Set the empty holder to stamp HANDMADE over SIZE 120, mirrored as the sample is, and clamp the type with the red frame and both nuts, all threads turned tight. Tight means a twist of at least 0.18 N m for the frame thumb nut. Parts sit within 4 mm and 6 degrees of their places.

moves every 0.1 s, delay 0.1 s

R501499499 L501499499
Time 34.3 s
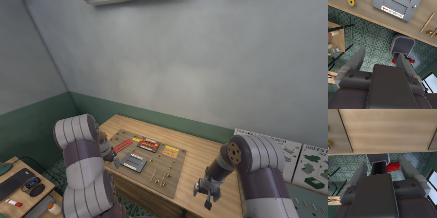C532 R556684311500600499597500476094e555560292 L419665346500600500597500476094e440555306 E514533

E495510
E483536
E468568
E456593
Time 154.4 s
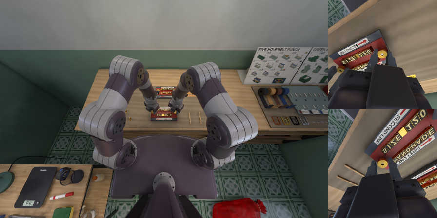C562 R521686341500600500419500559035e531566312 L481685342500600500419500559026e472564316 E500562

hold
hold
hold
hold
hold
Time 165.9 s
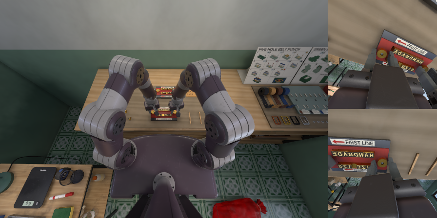C562 R521685341500600500590499544035e530564313 L481684342500600500590500544036e471563316 E500562

R500499500500439500500 L500500499500439499500
R500499500500439500500 L500499499500439500500
R500499499500439499500 L500499499500439500500
R500499499500439500500 L500499499500439500500
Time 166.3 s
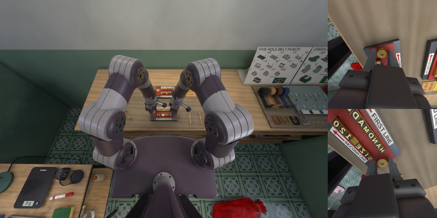C562 R521685341500600500522500598035e530564314 L481684341500600500522500598036e471563316 E500562

R500499499500442500500 L500499499500442500500
R500500499501455500500 L500500499500455500500
R500501499501470500500 L500502499500470500500
R500501499500481500500 L500501499500481500500
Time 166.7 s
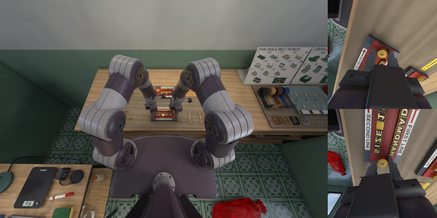C562 R521685341500600500460500592035e530564314 L481684341500600500460500592036e471563316 E500562

R500500500500487500482 L500500499500487500482
R500499500500493500500 L500499499501493500500
hold
L500499499500500500500
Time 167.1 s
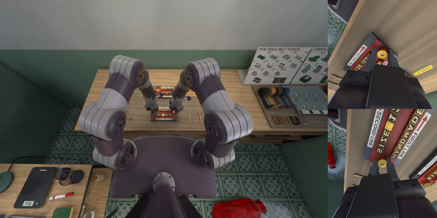C562 R521685341500600500446500584025e530564314 L481685341500600500446500584036e472563316 E500562

hold
hold
R500499499501504500500 L500500499500504500500
R500499499501525500500 L500500499500525500500
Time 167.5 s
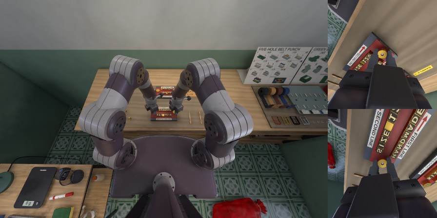C562 R521685341500600500448500585025e530564314 L481684342500600500448500585026e472563316 E500562

R500499499500547500500 L500500499500547500500
R500499499500559500500 L500500499500559500490
R500499499500561500500 L500500499500561500500
R500499500500561501500 L500500499500561500500
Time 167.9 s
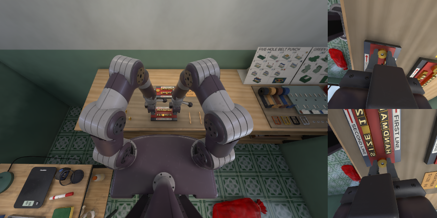C562 R521686341500600500522500598025e530564314 L481685341500600500522500598026e472563316 E500562

R500499500500561501500 L500499499500561500500
R500499500500561500500 L500499500500561500500
R500499500500561500500 L500499500500561500500
R500499500500561501500 L500499500501561500500
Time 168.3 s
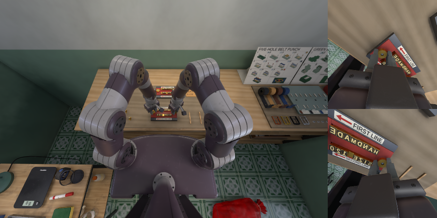C562 R521686341501600500584500554025e530564314 L481685341500600499584500554026e472563316 E500562

R500499500500561501500 L500499500501562500500
R500499500500561500500 L500499500501561500500
R500499500501562500500 L501499500500561500500
R500499500501561500500 L501499500501561500500
